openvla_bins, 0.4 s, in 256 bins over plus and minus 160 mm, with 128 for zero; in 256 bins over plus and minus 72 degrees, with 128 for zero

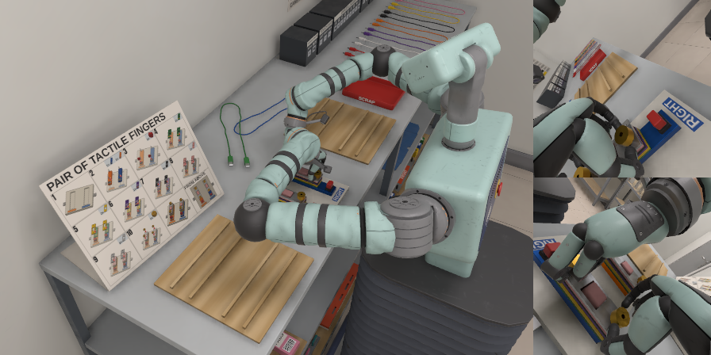R 71 -32 1428, -1 73 68, -37 63 -68, 16, tips 15 19 91, 15 58 91, 6 37 53. L 142 -5 1402, -2 74 67, -47 58 -66, 16, tips 15 -18 91, 14 -57 92, 5 -38 53. Base. Camera 1847, 1 -74 -68

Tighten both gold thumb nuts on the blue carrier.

128 128 128 128 93 96 51 127 129 127 128 128 128 128 127 133 127 129 127 130 94 96 50 127 128 128 128 127 128 128 129 134 128 128 128
